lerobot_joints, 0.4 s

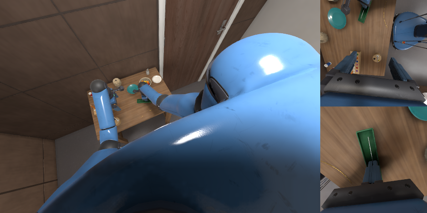R joints 0 27 40 0 -67 123, 558 -216 808, 0 0 -100, 83 -55 0, 1. L joints -23 23 93 4 -112 96, 528 12 1054, 4 -8 -100, -95 31 -6, 94. Torso joints 831. Camera 80 -36 1734, 33 -24 -91, -59 -81 0
{"right_j1.pos": 0.0, "right_j2.pos": 27.4, "right_j3.pos": 39.5, "right_j4.pos": 0.1, "right_j5.pos": -67.0, "right_j6.pos": 123.4, "right_grip.pos": 1, "left_j1.pos": -22.9, "left_j2.pos": 22.6, "left_j3.pos": 92.8, "left_j4.pos": 3.6, "left_j5.pos": -111.5, "left_j6.pos": 95.8, "left_grip.pos": 100, "t1.pos": 830.9}

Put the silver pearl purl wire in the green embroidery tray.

{"right_j1.pos": -0.2, "right_j2.pos": 28.1, "right_j3.pos": 36.2, "right_j4.pos": 0.1, "right_j5.pos": -64.2, "right_j6.pos": 123.6, "right_grip.pos": 4, "left_j1.pos": -22.9, "left_j2.pos": 22.7, "left_j3.pos": 92.7, "left_j4.pos": 3.6, "left_j5.pos": -111.5, "left_j6.pos": 95.8, "left_grip.pos": 100, "t1.pos": 830.9}
